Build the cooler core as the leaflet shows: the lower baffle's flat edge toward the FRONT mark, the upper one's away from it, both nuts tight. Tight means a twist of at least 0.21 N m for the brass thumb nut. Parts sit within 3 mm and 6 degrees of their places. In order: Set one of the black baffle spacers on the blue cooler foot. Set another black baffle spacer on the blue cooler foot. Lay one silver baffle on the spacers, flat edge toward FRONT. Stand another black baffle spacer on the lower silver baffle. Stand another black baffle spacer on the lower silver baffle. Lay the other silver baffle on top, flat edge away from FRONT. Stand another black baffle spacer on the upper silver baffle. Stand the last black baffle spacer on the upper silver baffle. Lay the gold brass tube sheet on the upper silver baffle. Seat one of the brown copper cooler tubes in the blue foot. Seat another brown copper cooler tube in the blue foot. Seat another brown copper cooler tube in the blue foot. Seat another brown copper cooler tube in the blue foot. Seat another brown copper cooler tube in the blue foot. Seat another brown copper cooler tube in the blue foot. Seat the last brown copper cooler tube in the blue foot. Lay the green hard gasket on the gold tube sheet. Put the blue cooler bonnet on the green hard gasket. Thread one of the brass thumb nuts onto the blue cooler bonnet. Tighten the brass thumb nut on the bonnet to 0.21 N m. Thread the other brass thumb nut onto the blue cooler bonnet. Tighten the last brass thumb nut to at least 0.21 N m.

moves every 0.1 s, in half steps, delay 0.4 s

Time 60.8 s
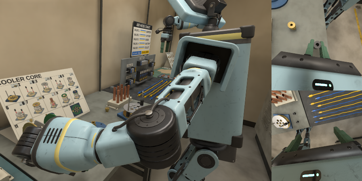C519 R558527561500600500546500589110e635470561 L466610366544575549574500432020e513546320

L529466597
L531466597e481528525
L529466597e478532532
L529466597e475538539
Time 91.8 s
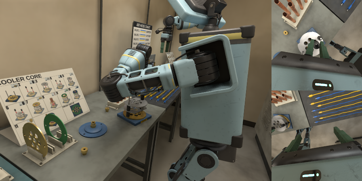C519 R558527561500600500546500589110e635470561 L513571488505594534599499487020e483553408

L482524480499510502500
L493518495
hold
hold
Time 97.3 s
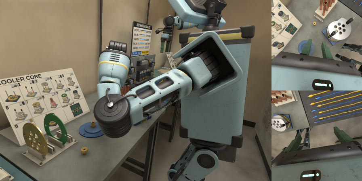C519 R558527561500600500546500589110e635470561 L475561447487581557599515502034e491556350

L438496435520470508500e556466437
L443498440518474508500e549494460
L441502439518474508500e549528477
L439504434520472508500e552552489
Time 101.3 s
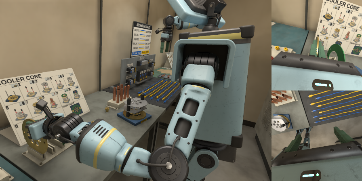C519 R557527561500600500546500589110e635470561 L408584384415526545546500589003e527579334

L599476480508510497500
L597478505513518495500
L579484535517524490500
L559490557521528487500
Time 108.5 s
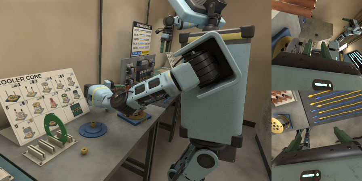C519 R557527561500600500546500589110e635470561 L488582498585507553509400500030e493569412

L496486509500502537500
L494492508502502538500
L494498508502502538500
L494500510500502537500
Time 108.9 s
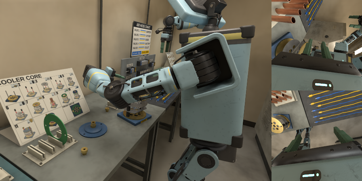C519 R558527561500600500546500589110e635470561 L486570500580531552536407500030e487560410

L494502510500502537500
L494504510500502537500
L492508510500502537500
L492508510502500538500
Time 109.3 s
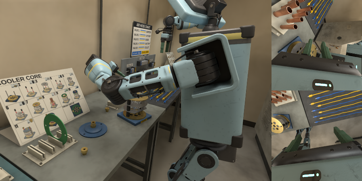C519 R558527561500600500546500589110e635470561 L485568502569552551561420499030e484556408

L492512510500500537500
L492514510500502537500e492482494
L492516510500502537500
L492522510500502537500
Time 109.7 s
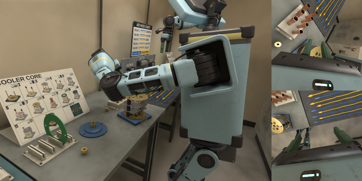C519 R558527561500600500546500589110e635470561 L483569505552569550580440498030e482552408

L492530510500502537500
L491540511501502535500
L490550513501502535500
L493550517501500529500
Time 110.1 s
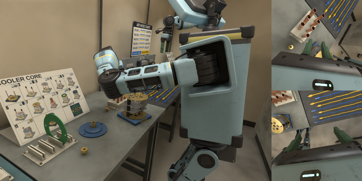C519 R558527561500600500546500589110e635470561 L481572507532580550593465497030e481549407

L498542516501500518500
L501528513
L500514506499500502500
hold
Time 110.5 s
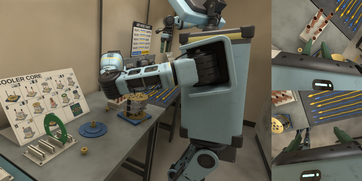C519 R558527561500600500546500589110e635470561 L480580509510586550599491496030e481550407

hold
hold
L499512508
L498524516
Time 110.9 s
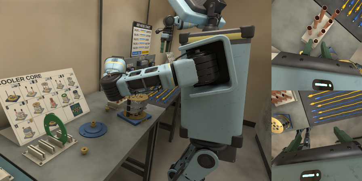C519 R558527561500600500546500589110e635470561 L479587512503586550600499496030e483552408

L499526517
L501520513
L501514507
hold
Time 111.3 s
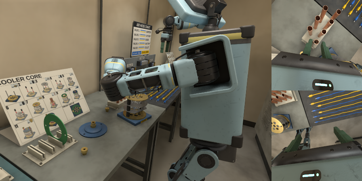C519 R558527561500600500546500589110e635470561 L479588513503586550600499496030e483552409

hold
hold
L500500500500500500479
hold
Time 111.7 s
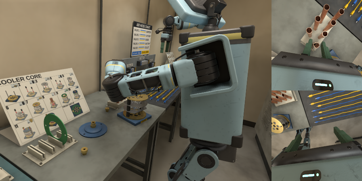C519 R558527561500600500546500589110e635470561 L479592516503586550600499496030e484554412

hold
hold
L500492500
L500478500
L498454499
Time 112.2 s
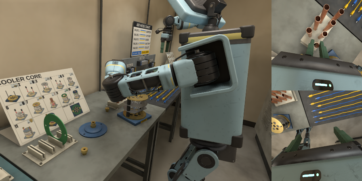C519 R558527561500600500546500589110e635470561 L479592516503586550600499496018e484554412

L498428499
L500408500
L502400501e485444509
L506400496500504500500
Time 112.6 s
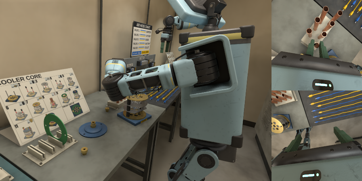C519 R558527561500600500546500589110e635470561 L479589515503586550600499496018e484553412

L513402488500508500500
L528414475500514500500
L545428460500524500500
L558454448500530500500
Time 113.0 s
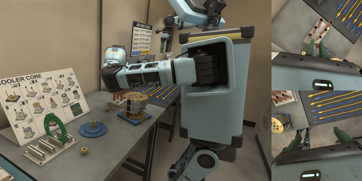C519 R558527561500600500546500589110e635470561 L479569515503586550600499495018e481544413

L565474442500534500500
L568488439498536499500
L568496439499536497500
L568498439501536498500e495510465
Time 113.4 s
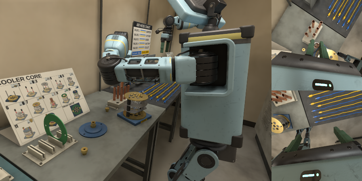C519 R558527561500600500546500589110e635470561 L486552509509586550598500482018e479536411

L566500439500536500500e497508466
L566504441498536499500e498510473
L565508442499534497500
L551514454499526497500
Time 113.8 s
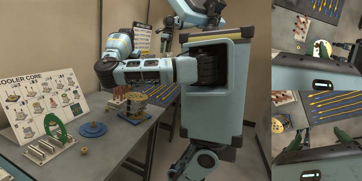C519 R558527561500600500546500589110e635470561 L501549496522586546590500457018e477537404

L530522474500516500500
L513522490
hold
L500502500
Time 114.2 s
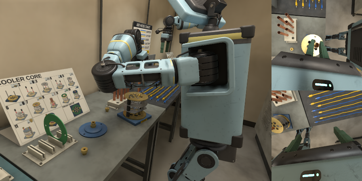C519 R558527561500600500546500589110e635470561 L515550483532586539577500436018e477539398

hold
hold
L500506500
L502514501500502500500
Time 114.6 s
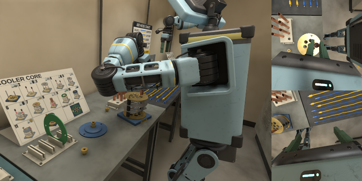C519 R558527561500600500546500589110e635470561 L517553481534586537574500433018e477542396

L502516501
L499512502
L500512500
L500514500
L500510500
hold
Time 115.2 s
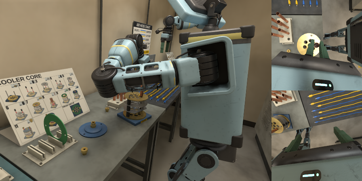C519 R558527561500600500546500589110e635470561 L518555481534586537573500432018e477544396

hold
hold
L500514500
L500532500
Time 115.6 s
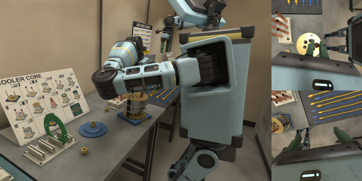C519 R558527561500600500546500589110e635470561 L518558481534586537573500432018e478545395

L500552500
L500564500
L501572498
L501572498
L500570500
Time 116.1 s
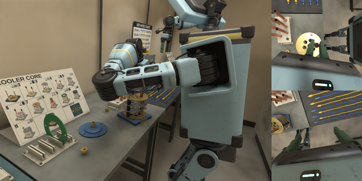C519 R558527561500600500546500589110e635470561 L518561481534586537573500432018e478547394

L500564500
L500542500
L500522500
hold
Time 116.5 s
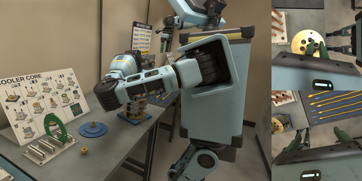C519 R558527561500600500546500589110e635470561 L518576481534586537573500432018e481555390

hold
hold
L500502500499500502514
L500502500499500502512
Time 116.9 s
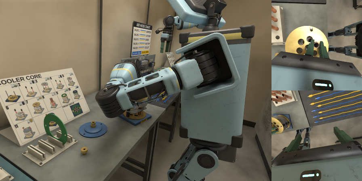C519 R558527561500600500546500589110e635470561 L518586481534586537573500432018e483560388

hold
hold
L497494501
L497482501
L491460511500496500500
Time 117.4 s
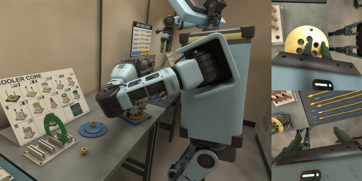C519 R558527561500600500546500589110e635470561 L518586481533587537573501432030e483560388

L478442528500492500500
L462436545501490498500
L450446557501486498500
L443464565500482500500
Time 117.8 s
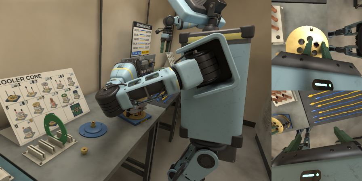C519 R558527561500600500546500589110e635470561 L517585481533587537573501432030e483559389

L436478571500480500500
L435492573500482500500
L433504574502482501500
L436520571502480501500
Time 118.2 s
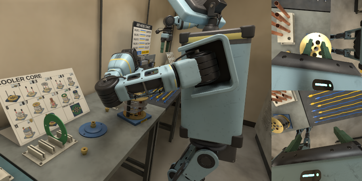C519 R558527561500600500546500589110e635470561 L510572490531586540578500438030e480552397

L440536566500482500500e513492547
L450550559500484500500
L459562552501486503500
L475564539501490503500
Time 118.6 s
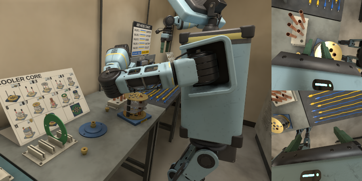C519 R558527561500600500546500589110e635470561 L496570505526586543586499449030e481548409

L491546527
L500528515
hold
L500504500
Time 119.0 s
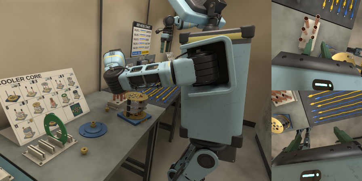C519 R558527561500600500546500589110e635470561 L485580518521586546592499460030e485548419

hold
hold
L502512505
L504524512
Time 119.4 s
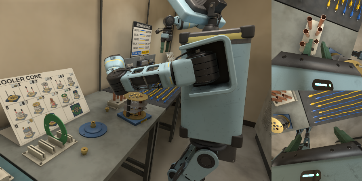C519 R558527561500600500546500589110e635470561 L484587522520586547592499462030e487550422

L505528515499500502500
L504522512
L504512506
hold
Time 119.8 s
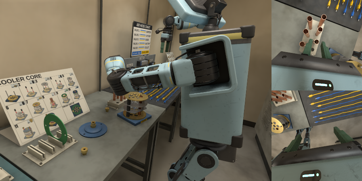C519 R558527561500600500546500589110e635470561 L484588523520586547592499462030e488551422

hold
hold
L498500499500500500479
hold
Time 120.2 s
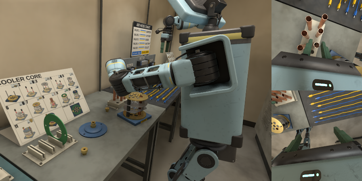C519 R558527561500600500546500589110e635470561 L485592525519587546592500462030e489552425

L500500500
hold
L500492500
L500478500
L499454502
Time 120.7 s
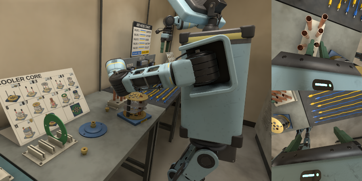C519 R558527561500600500546500589110e635470561 L485592525519587546592500462018e489552424

L500430500
L500412500
L500402500
L504400495e487444505
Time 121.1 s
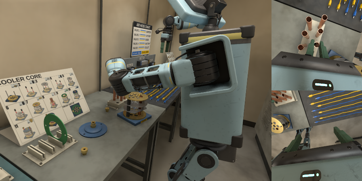C519 R558527561500600500546500589110e635470561 L485590525519587546592500462017e489551424

L511400485500504500500e484446496
L518414466501508498500
L529434445499512497500
L537452426500514500500
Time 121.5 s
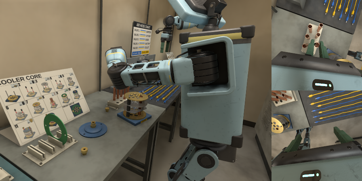C519 R558527561500600500546500589110e635470561 L485573525519587546592500462017e487543426

L545470417500516500500
L549486412499518497500
L550494410499520497500
L550498410501520498500
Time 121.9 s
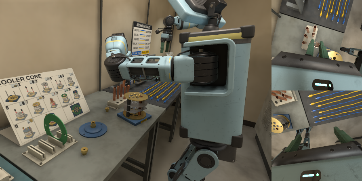C519 R558527561500600500546500589110e635470561 L489554518522586545590500457017e483535422

L551502408498520499500e489516433
L550504410498518499500e492512436
L546506415499518497500
L536514433499514497500
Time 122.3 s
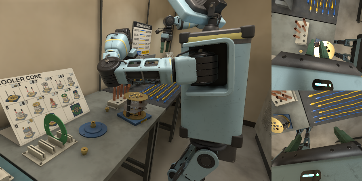C519 R558527561500600500546500589110e635470561 L499549500527586543584500446017e479538408

L520522461501508498500
L508522486
L503512497
hold
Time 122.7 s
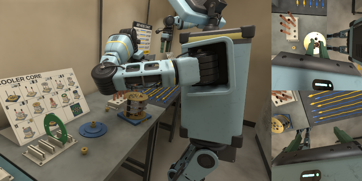C519 R558527561500600500546500589110e635470561 L509550480532586539576500435017e477542395

L500500500
hold
L498504499
L498514499499502502500
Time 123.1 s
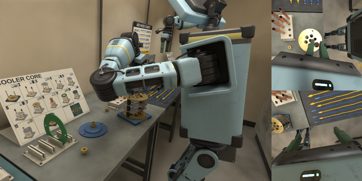C519 R558527561500600500546500589110e635470561 L512553475534586538574500433017e477545390

L501518498
L501514498
L500512500
L500514500
L500512500
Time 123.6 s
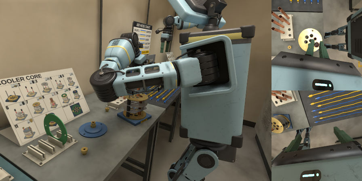C519 R558527561500600500546500589110e635470561 L512555475534586537574500432017e477545390

hold
hold
hold
L500514500
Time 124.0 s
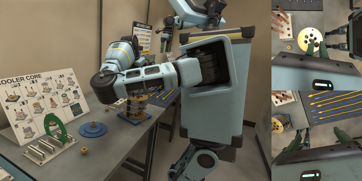C519 R558527561500600500546500589110e635470561 L512558475534586537573501432017e478547389

L500532500
L500552500
L500564500
L500570500
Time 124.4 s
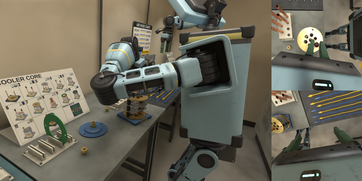C519 R558527561500600500546500589110e635470561 L512559475534586537573501432017e478548388

L501568498
L501566498
L500560500
L498544499
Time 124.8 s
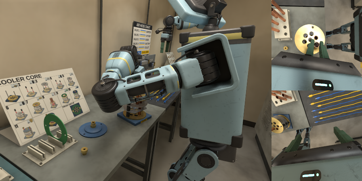C519 R558527561500600500546500589110e635470561 L512571475534586537573500432017e480553386

L498522499
L498508499
hold
hold
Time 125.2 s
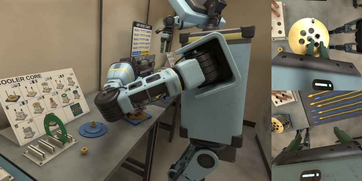C519 R558527561500600500546500589110e635470561 L512584475534586537573500432017e484560382

L501500498500500500515
L501500498500500500513
hold
hold
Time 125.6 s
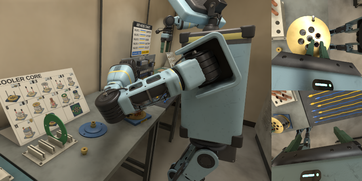C519 R558527561500600500546500589110e635470561 L512586475534586537573501432017e484562382

L499498502
L498486504
L496470509500498500500
L488450530500494500500
L477436551500490500500
